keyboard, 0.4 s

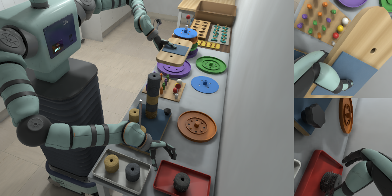R 99 708 418, 38 76 -52, 81 0 59, 72, tips 13 -3 105, 17 81 105, 3 82 105. L 157 492 913, 88 0 -47, 0 -100 0, 15, tips 12 -25 104, 18 -53 105, 4 -53 105. Base. Camera 787, 3 67 74, 100 -4 0

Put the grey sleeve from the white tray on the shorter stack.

R> a96 r2 w10 q11 L> x15
